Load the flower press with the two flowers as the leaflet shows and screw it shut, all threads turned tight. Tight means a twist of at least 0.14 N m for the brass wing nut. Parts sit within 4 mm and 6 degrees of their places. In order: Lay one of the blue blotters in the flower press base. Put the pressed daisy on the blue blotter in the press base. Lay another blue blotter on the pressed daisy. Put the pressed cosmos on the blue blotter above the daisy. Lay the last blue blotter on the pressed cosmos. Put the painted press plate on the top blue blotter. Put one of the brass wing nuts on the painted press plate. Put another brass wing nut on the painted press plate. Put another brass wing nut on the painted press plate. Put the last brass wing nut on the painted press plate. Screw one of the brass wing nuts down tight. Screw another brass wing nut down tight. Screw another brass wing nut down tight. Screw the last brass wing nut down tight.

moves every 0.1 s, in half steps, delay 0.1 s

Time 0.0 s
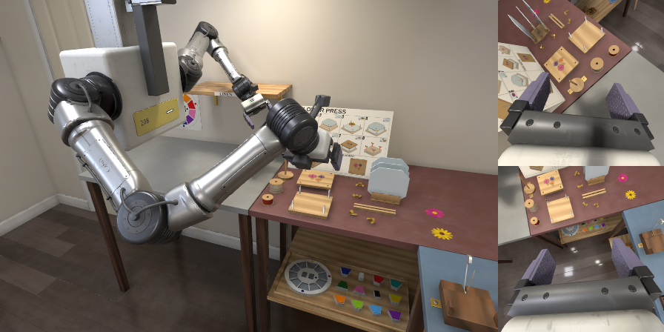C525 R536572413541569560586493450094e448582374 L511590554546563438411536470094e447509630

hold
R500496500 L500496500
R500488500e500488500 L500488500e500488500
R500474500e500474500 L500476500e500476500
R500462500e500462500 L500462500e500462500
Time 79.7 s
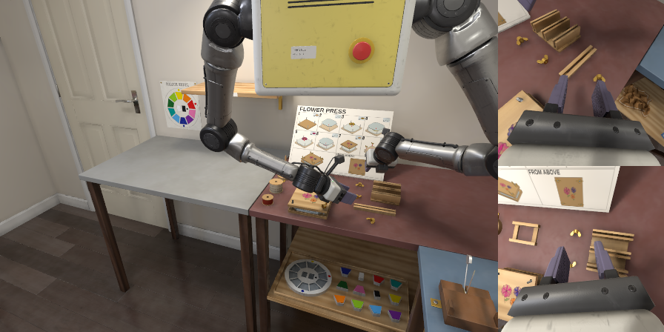C525 R616625511513571569598502479043e648574408 L584636470587546519520503402042e474582488

R580492552509538492500 L566530451496492493500
R556496536506526495500 L545524466497494497500
R528500520505514496500 L521514484497496500500
hold
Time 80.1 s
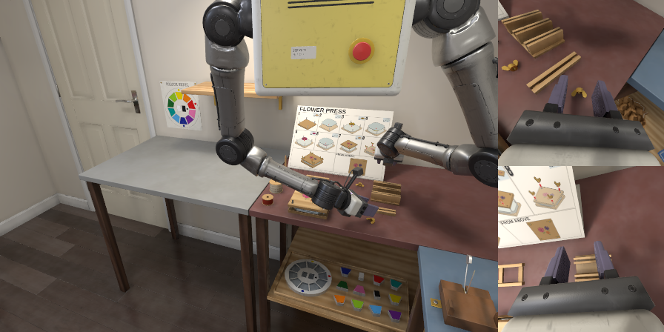C525 R629623519530567568592500460043e644577413 L595641463587544522524501403042e485586477

L499502498
L500500500
L503502500
L508522503
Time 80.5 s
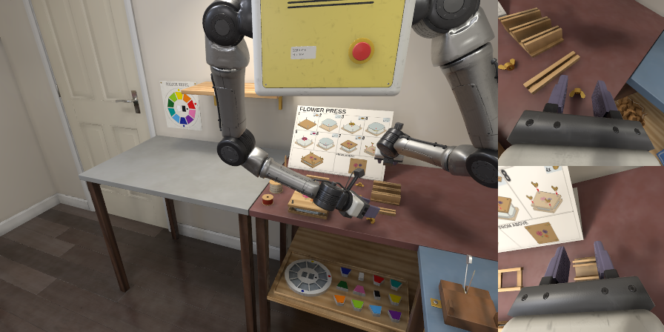C525 R629624519530567568591500459043e643577413 L595641462587544522524500403042e485586477

L514542504500498500500
L513546502
L507538499
L500524500
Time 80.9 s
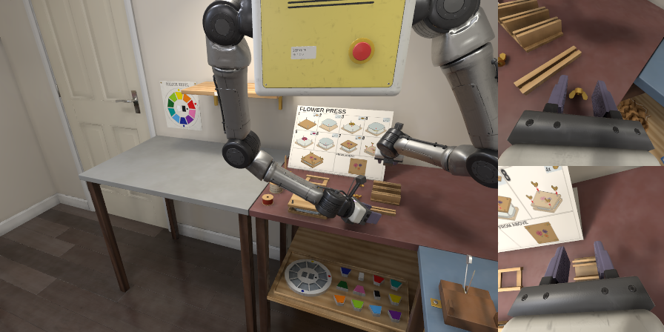C525 R629624519530567568591500460043e643577413 L597649463587544523525500403042e490587473

hold
hold
L498500501500500500483
hold
hold
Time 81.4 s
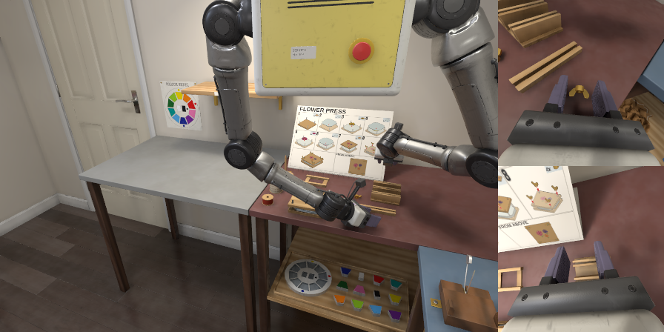C525 R629624519530567568591500460043e643577413 L597650463587544523525500403042e491587473

hold
hold
hold
hold
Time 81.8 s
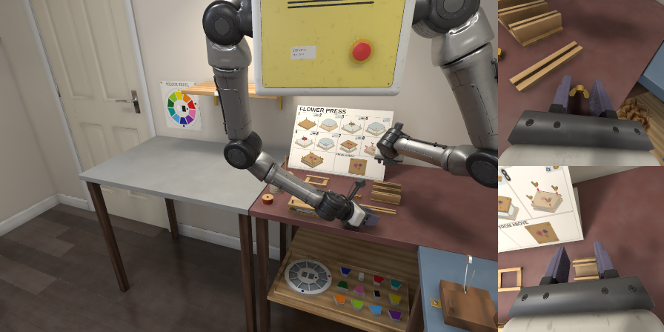C525 R629624519530567568591500460043e643577413 L597650463587544523525500403033e491587473

hold
hold
L500500500500498500490
hold
L500500500500500500500
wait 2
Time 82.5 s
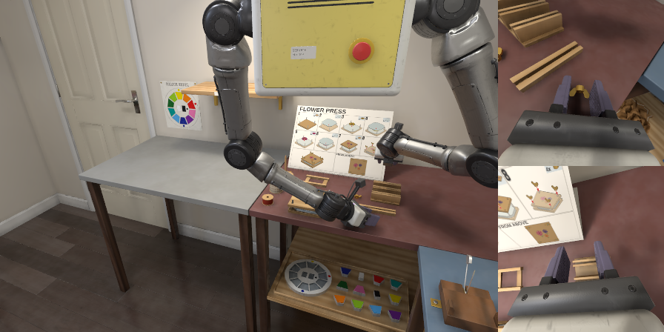C525 R629624519530567568591500460043e643577413 L597650463587544523526500403033e491587473

hold
hold
L498474504494496500500
L495448507489488499500
L486440515476476500500
